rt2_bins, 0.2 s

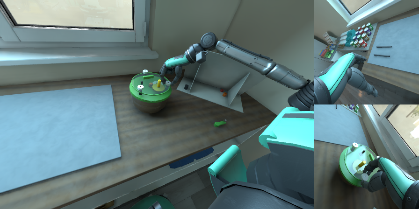R 491 -381 154, 2 3 -100, 78 62 4, 22, tips 15 29 124, 24 66 125, 6 66 125, -10 40 66, -21 38 59. L 389 428 212, 0 0 -100, -86 -51 0, 96, tips 15 12 123, 21 -106 124, 4 -106 125, -13 -107 122, -28 -104 102. Base. Head -35 35. Camera 161 -50 448, 54 -47 -70, -56 -82 12

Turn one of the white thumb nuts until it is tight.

0 128 128 128 128 128 128 204 128 122 128 128 125 128 128 126 128 128 128 128 128 128 128 128 128 128 128 128 128 0 128 128 128 128 128 128 128 128 128 128 128 128 128 128 128 128 128 128 128 128
